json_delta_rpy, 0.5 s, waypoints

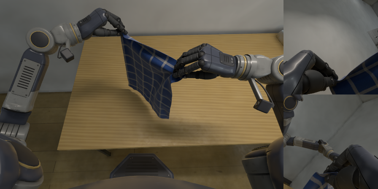R 349 -104 1162, 19 75 -64, 3 65 76, 0, tips 15 43 124, 21 51 126, 5 48 127, -12 48 122, -27 48 109. L 523 69 1167, 30 -72 -62, -40 50 -77, 0, tips 14 -46 125, 22 -54 127, 4 -50 127, -12 -47 122, -28 -49 109. Base. Head 0 60. Camera 100 0 1479, 50 0 -87, 0 -100 0

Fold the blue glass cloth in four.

{"right": {"position": {"x": -2.6, "y": 3.3, "z": -0.2}, "rotation": {"roll": 0.1, "pitch": 0.3, "yaw": 0.4}, "thumb": {"thumb_x": 5.9, "thumb_y": 36.9, "thumb_z": -21.7}, "index": {"index_x": -2.6, "index_y": -23.7, "index_z": -11.9}, "middle": {"middle_x": -0.1, "middle_y": -11.8, "middle_z": -7.3}, "ring": {"ring_x": 0.2, "ring_y": -0.5, "ring_z": 0.5}, "little": {"little_x": -0.2, "little_y": -0.2, "little_z": -0.7}}, "left": {"position": {"x": -2.1, "y": 3.9, "z": -5.7}, "rotation": {"roll": 0.5, "pitch": 0.1, "yaw": -1.5}, "thumb": {"thumb_x": 6.9, "thumb_y": -40.6, "thumb_z": -23.3}, "index": {"index_x": -3.6, "index_y": 25.1, "index_z": -12.2}, "middle": {"middle_x": 1.0, "middle_y": 13.6, "middle_z": -7.9}, "ring": {"ring_x": 0.0, "ring_y": -0.7, "ring_z": 0.0}, "little": {"little_x": 0.1, "little_y": -0.7, "little_z": -0.1}}, "base": {"forward": 0.0, "left": 0.1, "turn_left": 0.0}, "head": {"pan": -0.1, "tilt": 0.0}}
